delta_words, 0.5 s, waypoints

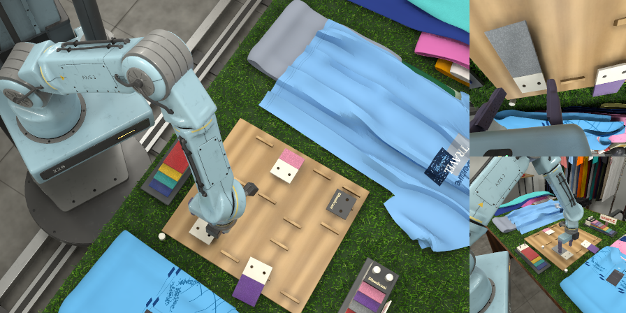R 4 1359 397, 1 100 -1, 85 -1 -53, 72. Base. Camera 2179, 2 92 39, 100 -2 0

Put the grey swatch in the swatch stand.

R left 7 down 31 away 2
